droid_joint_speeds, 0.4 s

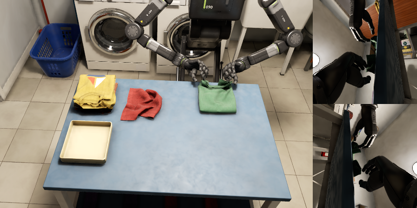R joints 25 46 -78 110 -101 -52 71, 422 -88 53, 100 0 -1, 0 85 53, 27, tips 15 26 124, 21 68 125, 4 68 125, -12 68 122, -27 71 109. L joints 26 43 -78 109 -100 -51 69, 431 74 53, 100 0 0, 0 85 -53, 27, tips 15 -26 124, 21 -68 125, 4 -68 125, -13 -68 122, -28 -71 109. Torso joints 286. Base. Camera 1538 -280 1034, -69 -2 -73, -4 100 2

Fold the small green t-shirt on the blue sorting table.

[-0.13, 0.10, 0.03, 0.29, 0.20, -0.01, -0.14, 0.71, 0.000, 0.000, 0.000, 0.000, 0.000, 0.000, 0.000, 0.000, 0.000, 0.000, 0.000, 0.000, 0.000, 0.000, 0.000, -0.10, 0.12, -0.03, 0.31, 0.21, -0.06, -0.14, 0.72, 0.000, 0.000, 0.000, 0.000, 0.000, 0.000, 0.000, 0.000, 0.000, 0.000, 0.000, 0.000, 0.000, 0.000, 0.000, 0.000, 0.000, 0.000, 0.000]
